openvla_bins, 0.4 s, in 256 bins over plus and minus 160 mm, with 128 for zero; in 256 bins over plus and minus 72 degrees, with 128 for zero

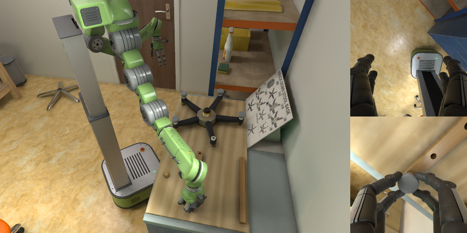R 72 369 951, 2 72 69, 82 -41 40, 22, tips 20 -19 145, 18 19 145, -18 14 144, -18 -14 144. L -126 -425 1665, 2 72 70, 48 60 -64, 126, tips 18 74 147, 18 -74 147, -18 -74 147, -18 74 147. Base. Camera 991, -2 -72 -70

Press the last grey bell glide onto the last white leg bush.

127 127 126 128 128 128 13 128 128 128 128 128 128 128 129 129 128 126 130 128 128 128 128 128 128 255 128 128 128 128 128 128 128 128 128 128 128 128 128 128 128
